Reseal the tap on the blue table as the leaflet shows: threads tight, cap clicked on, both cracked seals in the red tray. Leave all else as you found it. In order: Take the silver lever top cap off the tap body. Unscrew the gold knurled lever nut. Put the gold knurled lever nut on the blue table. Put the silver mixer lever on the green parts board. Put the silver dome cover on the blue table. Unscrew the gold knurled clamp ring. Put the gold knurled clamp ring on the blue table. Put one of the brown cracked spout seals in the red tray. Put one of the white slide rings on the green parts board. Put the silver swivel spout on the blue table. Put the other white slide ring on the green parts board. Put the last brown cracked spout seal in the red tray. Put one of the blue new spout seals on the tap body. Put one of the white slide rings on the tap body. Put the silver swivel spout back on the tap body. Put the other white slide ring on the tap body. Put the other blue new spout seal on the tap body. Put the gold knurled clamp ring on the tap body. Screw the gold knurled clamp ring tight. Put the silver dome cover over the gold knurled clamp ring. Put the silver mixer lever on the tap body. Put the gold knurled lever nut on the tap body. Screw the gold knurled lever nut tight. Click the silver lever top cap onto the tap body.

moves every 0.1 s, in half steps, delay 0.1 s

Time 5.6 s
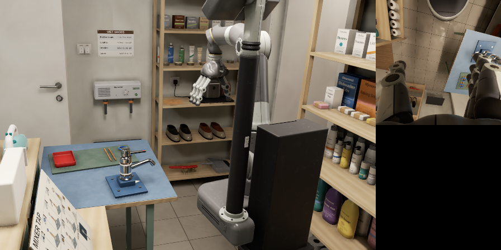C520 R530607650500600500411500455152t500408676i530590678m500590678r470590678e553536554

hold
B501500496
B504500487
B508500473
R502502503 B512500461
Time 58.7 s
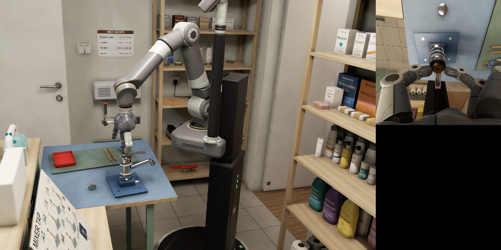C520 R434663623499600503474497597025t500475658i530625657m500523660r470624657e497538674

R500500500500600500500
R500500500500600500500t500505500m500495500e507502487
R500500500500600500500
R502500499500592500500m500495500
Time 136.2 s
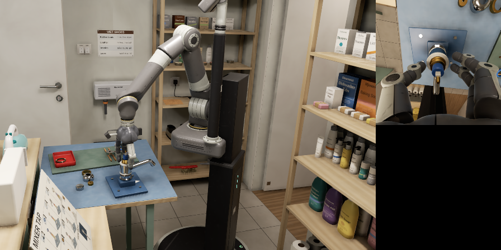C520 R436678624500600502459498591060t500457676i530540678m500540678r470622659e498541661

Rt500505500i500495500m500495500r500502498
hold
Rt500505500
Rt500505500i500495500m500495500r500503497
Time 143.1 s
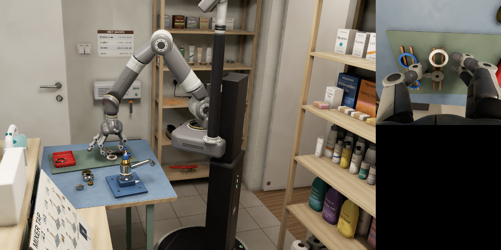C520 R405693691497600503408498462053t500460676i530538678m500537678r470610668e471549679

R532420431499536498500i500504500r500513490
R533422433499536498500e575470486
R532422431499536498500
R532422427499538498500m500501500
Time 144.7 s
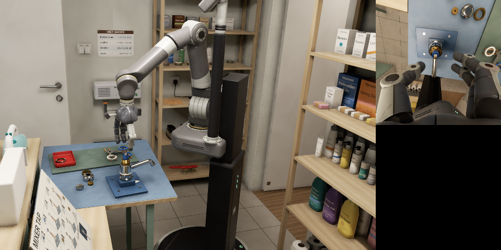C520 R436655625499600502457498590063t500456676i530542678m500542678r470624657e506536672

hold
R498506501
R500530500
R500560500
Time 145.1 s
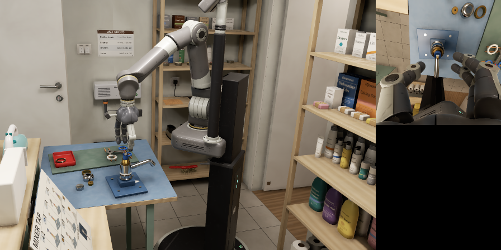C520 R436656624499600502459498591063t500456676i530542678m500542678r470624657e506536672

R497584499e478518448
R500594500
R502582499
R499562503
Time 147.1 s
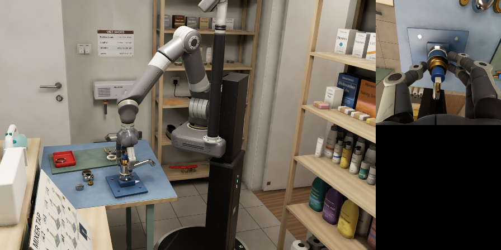C520 R436682624499600502459498591046t500462676i530528678m500532678r470624657e498543657

Rt500501500i500501500
Rt500512497i500493498m500491498r500497503
Rt500523493i500484495m500482495r500493506
Rt500530490i500477492m500477493
Rm500478493r500492506
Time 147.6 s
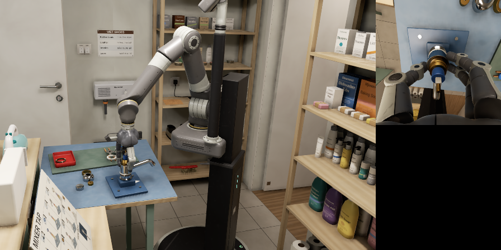C520 R436682624499600502459498591042t500465675i530526678m500530678r470622659e498543657

Rt500529490i500478492m500476492r500492506
Rr500492506
Rr500492505
R500496500r500492505
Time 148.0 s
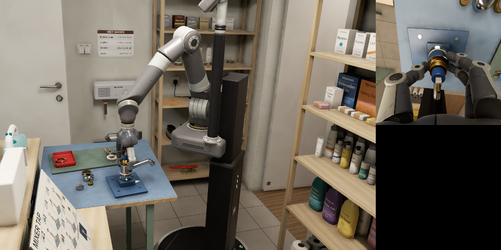C520 R436682624499600502459498591041t500466675i530525677m500530678r470613667e498543657

R500478500r500493504
R500458500r500492504
R500446500
R500442500r500494503
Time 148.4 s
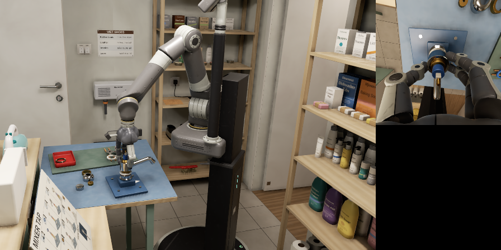C520 R436677624499600502459498591041t500466675i530525677m500530678r470603672e500541660

R498440501r500494503
R498440501
R500440500
R499440498
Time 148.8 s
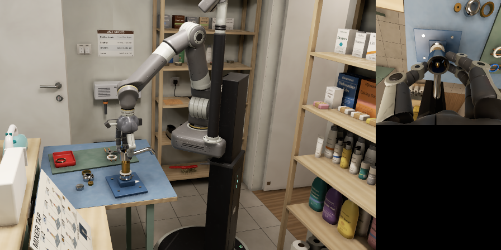C520 R436664624499600501459498591041t500466675i530525677m500530678r470596676e504538667

R500440500
R497442504
R481448520
R459456537500500500500
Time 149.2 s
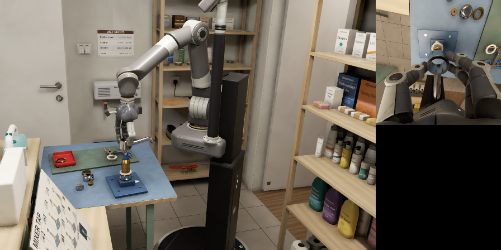C520 R436651624499600501459498591041t500466675i530525677m500530678r470595676e508536674

R438476558499500503500
R425498570497500504500
R421516576497500504500
R424530573498500505500
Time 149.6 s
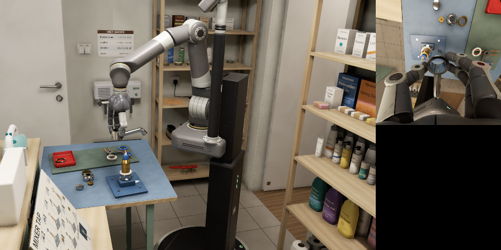C520 R423646636497600500459499591041t500466675i530525677m500530678r470595676e506536677

R436554561498500505500e463516471
R451578548498500505500e455520461
R468596532
R481606520498502505500
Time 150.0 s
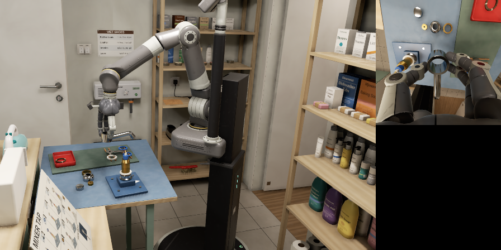C520 R409658650494600498459499591041t500466675i530525677m500530678r470595676e496539670

R489608513
R492602511500500504500
R493582508
R496554505499500503500
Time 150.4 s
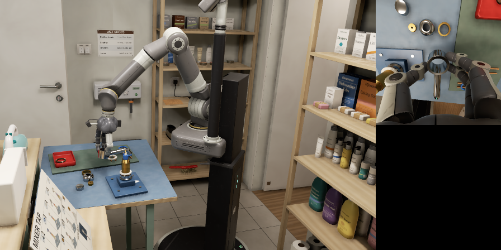C520 R405681654492600498459498591041t500466675i530525677m500530678r470595676e484546662

R501524502
R503506501
hold
hold
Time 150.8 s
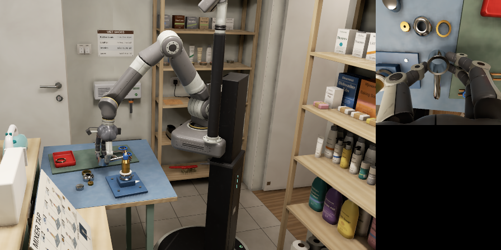C520 R404689655491600498459498591041t500466675i530525677m500530678r470595676e479549661

R502522499499502503500
R503546498500504504500
R504552500
R504544500t500522493i500483494m500482494
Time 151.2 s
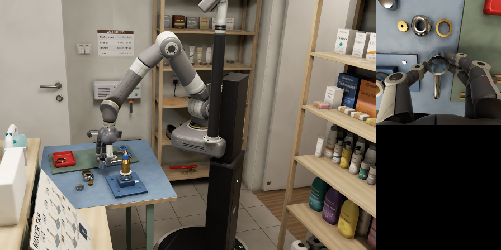C520 R404694654489599498460497592041t500466675i530525677m500530678r470595676e477551659

R501524502t500507498i500494498m500494498
Rt500499500i500501500m500501500
Rt500498500i500502500m500502500
Rt500497500i500503500m500503500
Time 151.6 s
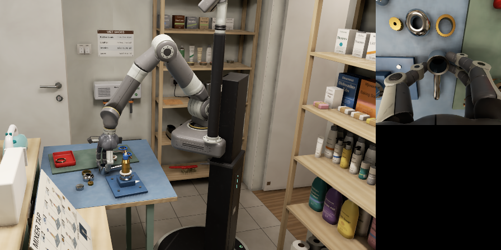C520 R405700654489599498461497592043t500465675i530526677m500531678r470595676e473553658

Rt500496500i500504500m500504500
Rt500491500i500514500m500509500r500514492
Rt500493500m500507500r500519489
Rt500497500i500509500r500523485
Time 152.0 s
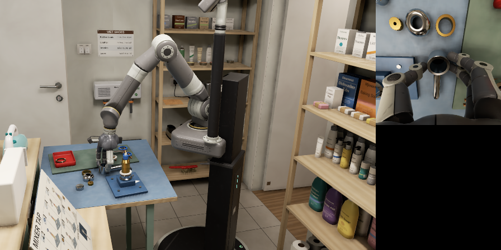C520 R405700654489599498461497592052t500460675i530532678m500536678r470597675e473553658

Rr500517488
Rr500511492
Rr500507495
hold
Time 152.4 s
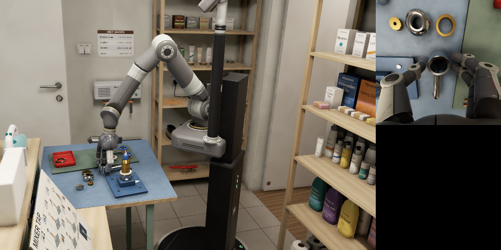C520 R405700654489599498461497592060t500457675i530540678m500540678r470621660e473553658

Rr500501499
hold
R500494500
R500470500r500502498
R502442499
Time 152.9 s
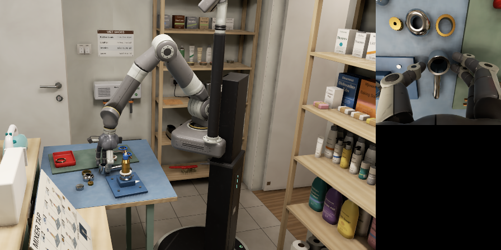C520 R405700654489599498461497592060t500457675i530540678m500540678r470623659e473553658

R506414494500494500500
R508396491502488499500r500503497
R510388490503486496500
R515388487502484495500
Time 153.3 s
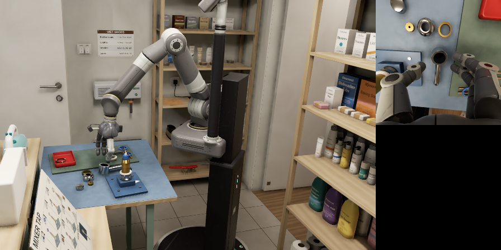C520 R406682653488599498457497590060t500457675i530540678m500540678r470622659e485545663

R528396473503480494500
R543410458503476494500
R561440438505470493500
R575470425505464493500
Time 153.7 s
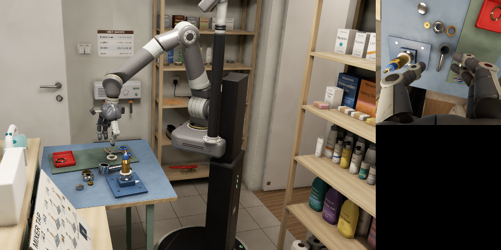C520 R412659647492600497444497583060t500457675i530540678m500540678r470622659e499538673

R581492420505464493500
R579500424505468493500
R562504440505474493500
R543502458503482494500
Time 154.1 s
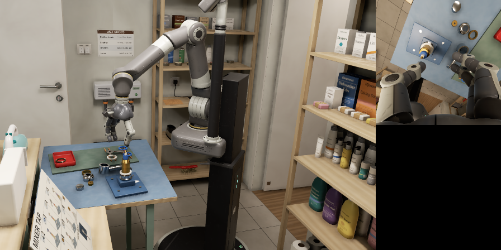C520 R429655631496600500424497565060t500457675i530540678m500540678r470622659e505536674

R520502479
R507502496499498498500
hold
hold
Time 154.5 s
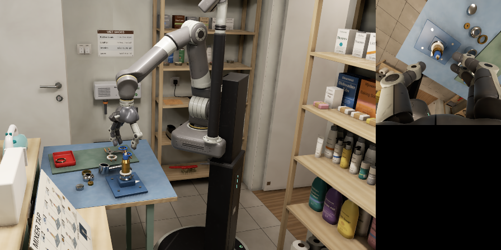C520 R435656625499600501419498558060t500457675i530540678m500540678r470622659e506536673

R500526500
R500554500e489510467
R500576500
R502588499
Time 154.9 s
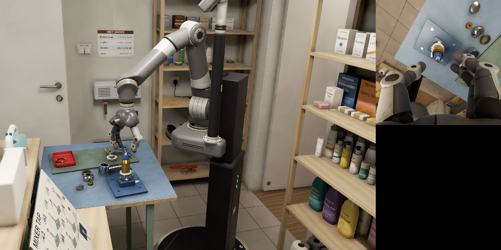C520 R435662625499600501419499558060t500457675i530540678m500540678r470622659e504537670

R501594502
R500590500
R500574500
R501554502
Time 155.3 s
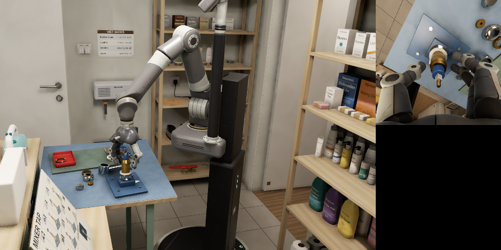C520 R435682625500600502419499558060t500457675i530540678m500540678r470622659e496543658

R501528502
hold
hold
Rt500504500i500496500m500496500r500502498
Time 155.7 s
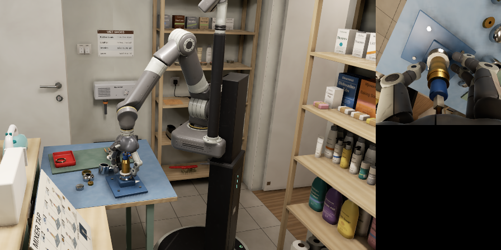C520 R435689625499600501419499558060t500457675i530540678m500540678r470622659e493545655

Rm500495500
Rt500504500i500496500
Rt500504500i500496500m500495500r500503497
Rt500504500i500496500m500495500
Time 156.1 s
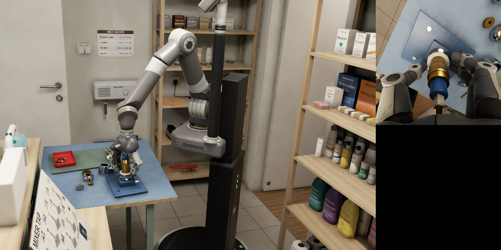C520 R435689625499600501419499558053t500460675i530537678m500537678r470621660e493545655

Rt500504500i500496500m500495500
Rt500504500i500496500m500495500
Rt500499500i500496500m500501500
Ri500496501m500501500
Ri500496500
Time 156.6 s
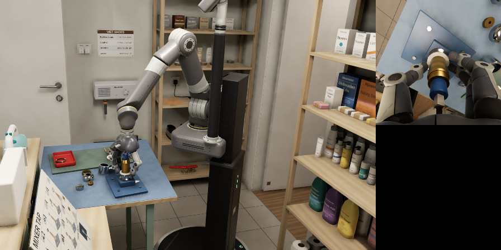C520 R435689625499600501419499558047t500463676i530531678m500533678r470621661e493545655

Ri500495500
Ri500499499m500499499
Rt500504499i500497499m500496499r500502498
Rt500505499m500496499r500498502
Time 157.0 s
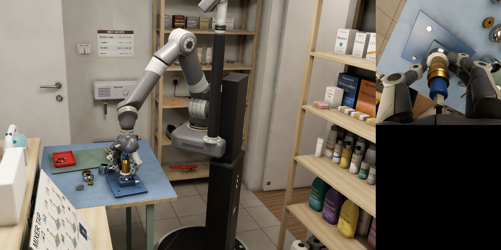C520 R435689625499600501419499558048t500462676i530529678m500533678r470621661e493545655

Rr500495504
Rr500494504
Ri500497500r500494504
Rr500494504
Rr500492505
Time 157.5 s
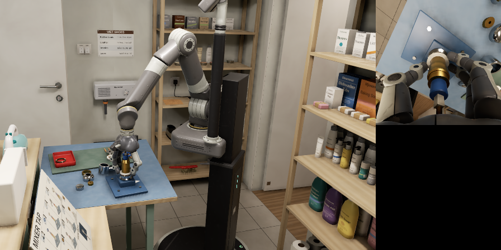C520 R435689625499600501419499558046t500463675i530528678m500532678r470613666e493545655

R500496500t500504500m500496500r500492505
R500480500
R500460500i500496499r500494503
R500446500
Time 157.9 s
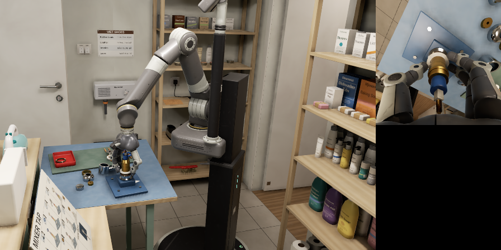C520 R435686625499600501419499558046t500463676i530528678m500532678r470605671e494545656

R501442502
R500442500
R500442500
R500440500
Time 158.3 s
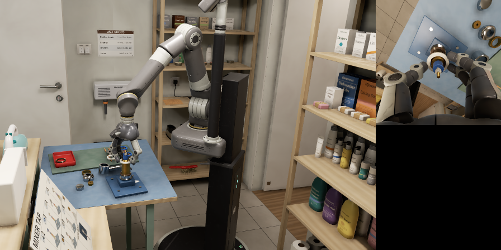C520 R435673625499600501419499558046t500463676i530528678m500532678r470601673e500540663

R500442500
R500442500
R497442504502498499500
R488446523502488499500
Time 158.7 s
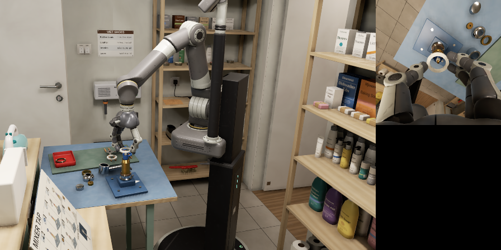C520 R435660625499600501419499558046t500463676i530528678m500532678r470601673e504537671

R476456548500476500500
R466478574499462498500
R458498593499450498500
R452508598499448498500
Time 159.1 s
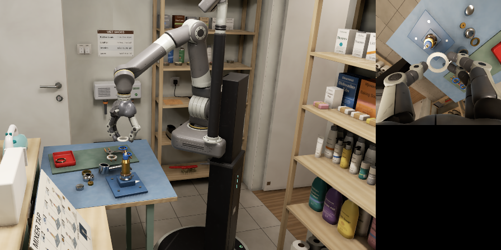C520 R429652638499600500407499538046t500463676i530528678m500532678r470601673e506535678

R453514600502452499500
R455522599503456501500
R456530596502462499500e469508490
R457540595502470499500e459512484
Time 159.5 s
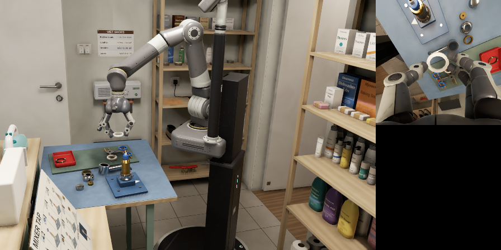C520 R419656660500600500400500502046t500463676i530528678m500532678r470601673e502536680

R457548591501478502500
R459552590501482502500
R460554587500482500500
R459556585500482500500
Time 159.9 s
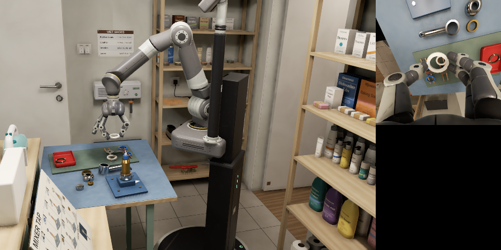C520 R409667680501600500401501485046t500463676i530528678m500532678r470601673e491539677

R461556586501482502500
R461554586501482502500
R461554586501482502500
R460554584499484503500
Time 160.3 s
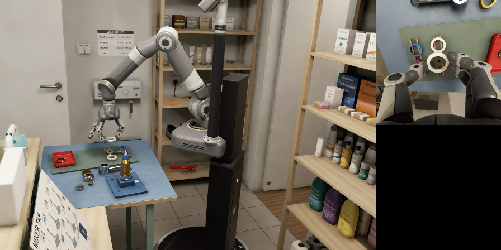C520 R400680700501600500404501471046t500463676i530528678m500532678r470601673e475546679

R463550581499484503500e439538530
R472540564501486502500
R481526543501492502500
R490512519
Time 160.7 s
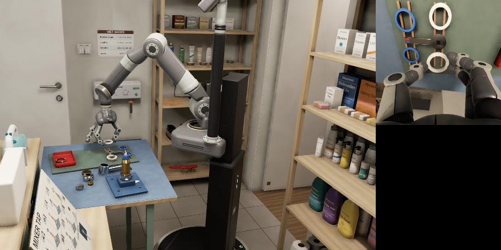C520 R393690716501600500408501460046t500463676i530528678m500532678r470601673e461555686

hold
R502500499501500502500
hold
R500502500
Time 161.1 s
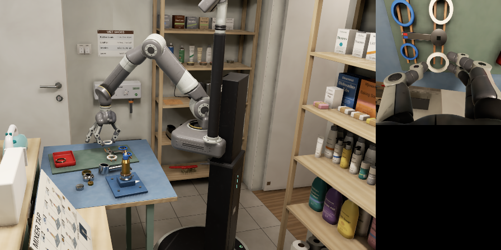C520 R393691717500600500409500459046t500463676i530528678m500532678r470601673e459556687

R498522501
R498542501
R498548501
R500540500i500498499m500497499r500499501
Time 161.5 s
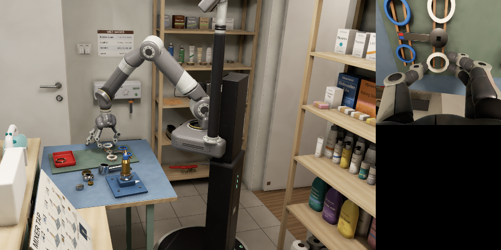C520 R392698717501600500409501460046t500463676i530528678m500532678r470601673e456558688

R502524499t500501500i500499500m500499500r500499500
Rt500499500i500501500m500501500r500500499
Rt500498500i500502500m500503500r500501500
Rt500497500i500504500m500504500
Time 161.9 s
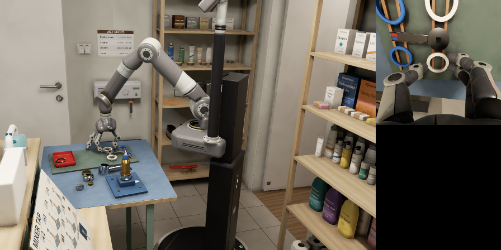C520 R392702717500600500409500460047t500462676i530529678m500532678r470600673e453561688

Rt500496500i500505500m500505500
Rt500494500i500513500m500509500r500510493
Rt500497500i500514500m500509500r500514491
Rt500499500i500513500m500505500r500516489
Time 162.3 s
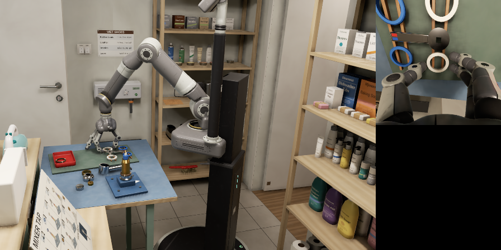C520 R392702717500600500409500460058t500457676i530536678m500539678r470606671e454561688

Rm500501500r500513491
R500496500i500502500m500499500r500509493
R500474500i500498500r500506495
R500450500i500496500m500499500
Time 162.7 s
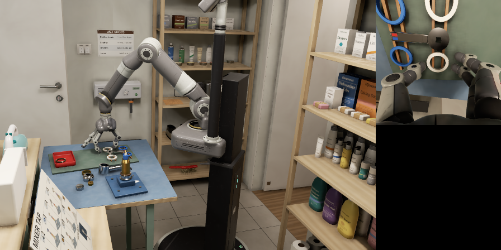C520 R392701717500600500409500460061t500457676i530545678m500541678r470623659e454561688

R501442502i500496500r500502498
R500450500i500497500
R500472500
Rr500503497
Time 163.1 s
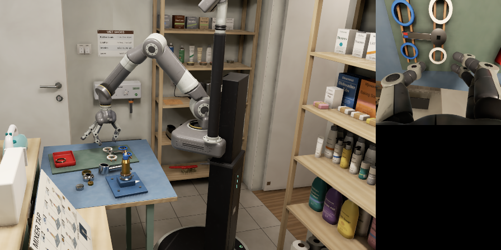C520 R392689717500600500409500460060t500457676i530541678m500541678r470622659e460555688

hold
hold
R500500500
Rt500493502i500511502m500507502
Rt500476505i500535502m500523504
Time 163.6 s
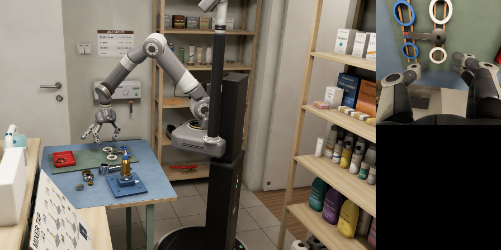C520 R392689717500600500409500460061t500457676i530541678m500541678r470622659e460555688

Rt500460503i500564491m500537503
Rt500458498i500567481m500537499
Rt500471496i500542484m500529496
Ri500520487
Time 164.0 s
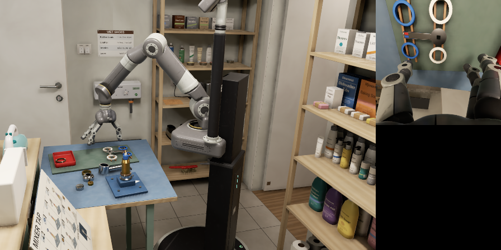C520 R392689717500600500409500460137t500419679i530609669m500579681r470622659e460555688

Rt500491497i500510492
Rt500495498i500508493
R500496500t500497499i500509492
R500474500i500504496
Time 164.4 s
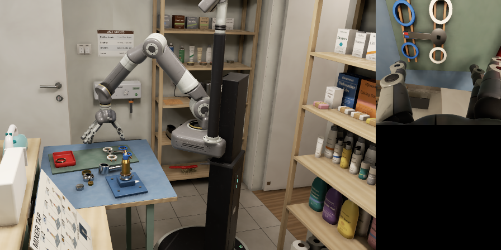C520 R392689717500600500409500460152t500408676i530622660m500590678r470622659e460555688

R503450494t500504500m500496500r500502498
R519446460500512500500t500512500i500502498m500488500
R534454421503524501500e559466453
R542456403504528500500t500510499m500490499r500503497e566466447
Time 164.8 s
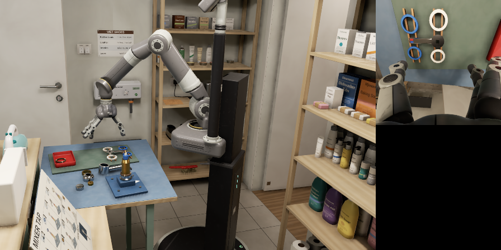C520 R395680711500600500406500466144t500415677i530621661m500582679r470622660e467550686

R544454399504528500500t500508499m500490499
R543454402504528500500t500507499m500490499
R542456403504528500500t500507500m500489500
R541456401503530498500t500507500m500488500
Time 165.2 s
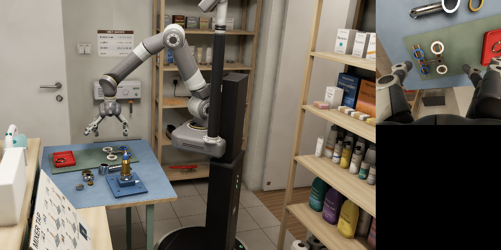C520 R405669689499600504401499487121t500424676i530621660m500569678r470621660e483543677

R542456400503530498500t500507500m500487500
R543456402503530498500t500508500m500488500
R544460399503532498500t500508500m500488500
R543468398505542497500t500509500m500488500
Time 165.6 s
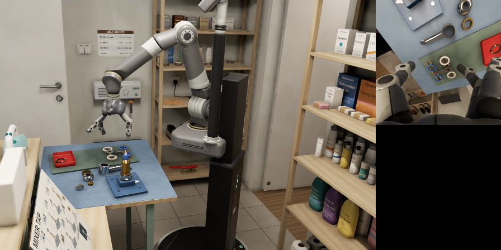C520 R414659667500600507401499511099t500432676i530621660m500555678r470621660e496538675

R544478395507554496500t500509500m500489500
R543486393509566495500t500510500m500495500
R544494395509574495500t500510500m500496500e502516442
R542502396508578493500t500510500
